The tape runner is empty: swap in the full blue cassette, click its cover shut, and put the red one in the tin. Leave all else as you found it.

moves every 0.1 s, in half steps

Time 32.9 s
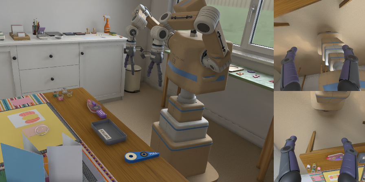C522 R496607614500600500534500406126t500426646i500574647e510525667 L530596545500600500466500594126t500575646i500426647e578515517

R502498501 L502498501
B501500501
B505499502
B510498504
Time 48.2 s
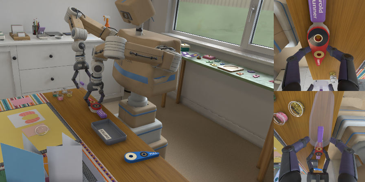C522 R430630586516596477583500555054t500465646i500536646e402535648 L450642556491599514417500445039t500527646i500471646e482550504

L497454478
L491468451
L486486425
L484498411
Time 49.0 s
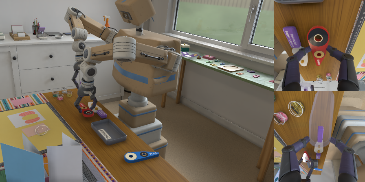C522 R430630586516596477583500555054t500465646i500536646e402535648 L444639526491598515417501445039t500527646i500471646e492548489

L498536476e496522495
L500532493
L501522498
L503510500
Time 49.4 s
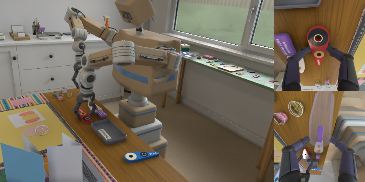C522 R430630586516596477583500555054t500465646i500536646e402535648 L444646524491599515417500445039t500527646i500471646e492552488

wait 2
L502498501
Lt500487496i500521494
Lt500495499i500507499
Lt500501500i500499500
Lt500503500i500497500
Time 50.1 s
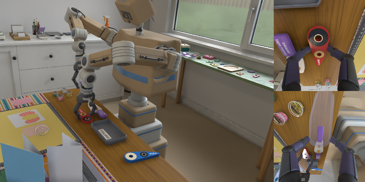C522 R430630586516596477583500555054t500465646i500536646e402535648 L444646524491599514417500445042t500529646i500470647e492552488

Lt500505500i500495500
Lt500512500i500489500
Li500488500
Lt500506500i500489500
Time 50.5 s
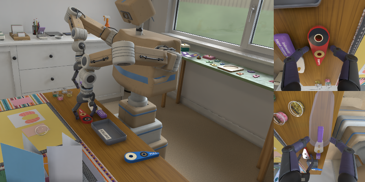C522 R430630586516596477583500555054t500465646i500536646e402535648 L444646524491599514417500445063t500540646i500460646e492552488

Li500492500
hold
L503496500
L503484500i500499500
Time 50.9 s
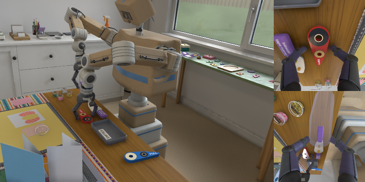C522 R430630586516596477583500555054t500465646i500536646e402535648 L444646524491599514417500445069t500540646i500455646e492552488

L504466498i500504500
L512444491499506502500i500506500
L523432479497516500500
L542452456496532499500
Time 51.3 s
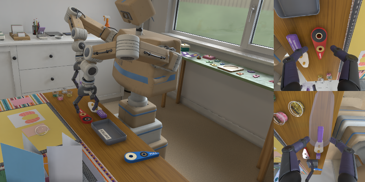C522 R430630586516596477583500555054t500465646i500536646e402535648 L447634521491599514412499452064t500540646i500460646e496545486

L561482433494546498500
L573498422494554498500i500501500
L579498417494560498500e561482461
L582500416497562498500e563484465
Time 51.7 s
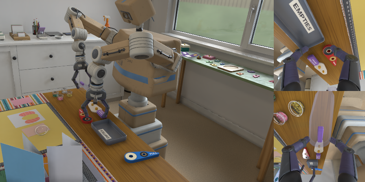C522 R430630586516596477583500555054t500465646i500536646e402535648 L463634504497599512400498491063t500540646i500460646e508540477

L581500418497562498500e564496463
L578500418497560498500e563506465
L579500417497560498500e563518465
L578498418498560496500e561516471
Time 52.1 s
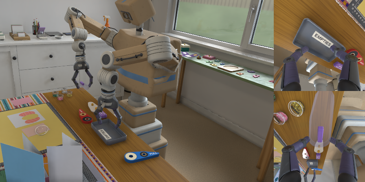C522 R430630586516596477583500555054t500465646i500536646e402535648 L480635486503599511406499535063t500540646i500461646e524541469

L578500418498560496500e556506482
L579500417498562496500
L578498418501562496500
L571498423501556496500
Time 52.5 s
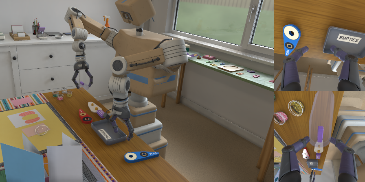C522 R430630586515596477583500555054t500465646i500536646e402536648 L497635468510599509431501572063t500540646i500461646e538542465

L568498428501552496500
L558498438501546496500
L548498448501540496500
L538498461501532496500e504496501
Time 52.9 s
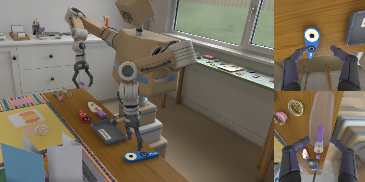C522 R430630586515596477583500555054t500465646i500536646e402536648 L509635455515599507457500590063t500540646i500461646e545543464

L531496468502524497500e502494501
L520496480501516498500
L513498489498510499500
hold
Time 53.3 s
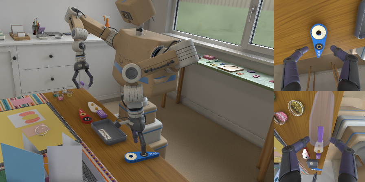C522 R430630586515596477583500555054t500465646i500536646e402535648 L513635451516598506467500594063t500540646i500461646e547542464

L503496500500502500500
hold
hold
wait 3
L498496506
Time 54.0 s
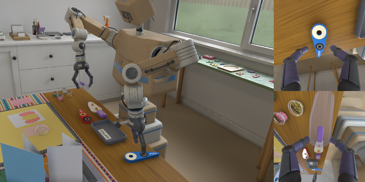C522 R430630586515596477583500555054t500465646i500536646e402535648 L513635450516598506468500595063t500540646i500461646e547542464

hold
hold
hold
L499512502
